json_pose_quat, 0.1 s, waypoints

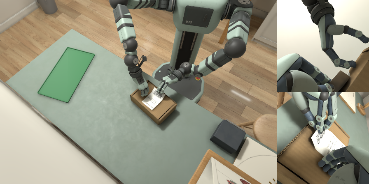R 536 -218 931, -9 -11 -99, 65 74 -14, 45, tips 13 10 104, 17 67 105, 3 68 105, -10 70 102. L 535 -125 942, 68 -40 -61, -45 42 -79, 0, tips 13 -33 104, 17 -41 105, 5 -41 105, -10 -39 101. Base. Camera 1061 -83 1878, -46 -14 -88, -24 97 -3
{"right": {"position": [0.536, -0.218, 0.931], "rotation": [0.022, -0.353, -0.933, 0.069], "gripper": 0.045, "thumb": [0.013, 0.010, 0.104], "index": [0.017, 0.067, 0.105], "middle": [0.003, 0.068, 0.105], "ring": [-0.010, 0.070, 0.102]}, "left": {"position": [0.535, -0.125, 0.942], "rotation": [0.244, -0.393, 0.807, -0.368], "gripper": 0.000, "thumb": [0.013, -0.033, 0.104], "index": [0.017, -0.041, 0.105], "middle": [0.005, -0.041, 0.105], "ring": [-0.010, -0.039, 0.101]}, "base": [0.000, 0.000, 0.000]}

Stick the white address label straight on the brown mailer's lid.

{"right": {"position": [0.535, -0.219, 0.927], "rotation": [0.024, -0.351, -0.933, 0.072], "gripper": 0.049, "index": [0.019, 0.072, 0.105], "middle": [0.003, 0.070, 0.105]}, "left": {"position": [0.542, -0.128, 0.948], "rotation": [0.238, -0.400, 0.805, -0.368], "gripper": 0.001, "thumb": [0.015, -0.056, 0.094], "index": [0.016, -0.028, 0.099], "middle": [0.004, -0.035, 0.101], "ring": [-0.010, -0.038, 0.101]}, "base": [0.000, 0.000, 0.001]}
